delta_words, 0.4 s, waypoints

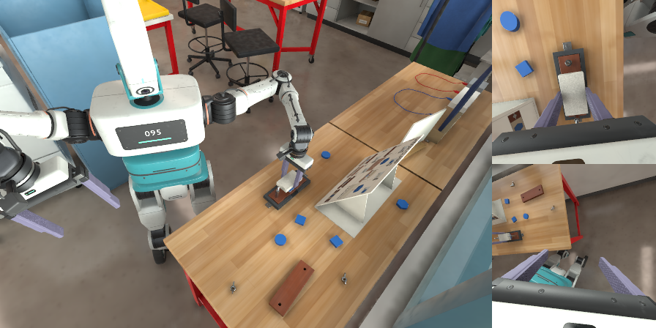R -346 555 313, 24 97 10, -87 26 -43, 128. L 221 878 688, 0 100 0, -68 0 73, 56. Base. Camera 948, 3 75 66, 100 -4 0

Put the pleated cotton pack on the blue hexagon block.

R right 0 L down 7 close 10 B500500500
